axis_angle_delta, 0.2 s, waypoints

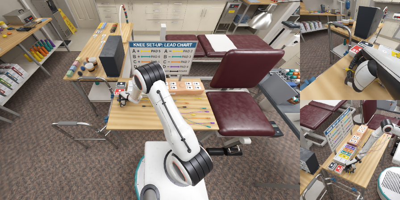R 581 440 6, -13 43 -89, 94 33 2, 0, tips 26 54 153, 27 80 155, 9 63 93, -14 59 83, -30 58 75. Base. Head 0 54. Camera 15 159 863, 58 0 -81, 0 -100 0

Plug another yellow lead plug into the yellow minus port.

position: 0.1 -0.2 2.9; rotation: -0.02 -0.96 0.28 4.8; thumb: 0.0 0.9 -0.4; index: 0.0 -0.9 -0.4; middle: 0.0 0.1 -0.4; ring: 0.0 0.1 -0.4; little: 0.0 0.1 -0.2
